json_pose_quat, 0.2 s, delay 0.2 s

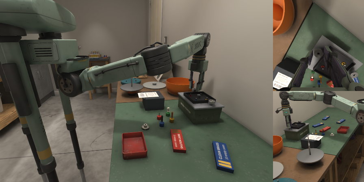R 830 93 130, 0 0 -100, 56 -83 0, 34. Base. Camera 431 -610 382, 9 93 -35, 99 -10 -2
{"arm": {"position": [0.830, 0.093, 0.130], "rotation": [0.001, 0.957, 0.291, -0.001], "gripper": 0.034}, "base": [0.000, 0.000, 0.000]}

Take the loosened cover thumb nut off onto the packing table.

{"arm": {"rotation": [0.000, 0.963, 0.270, -0.001], "gripper": 0.018}}
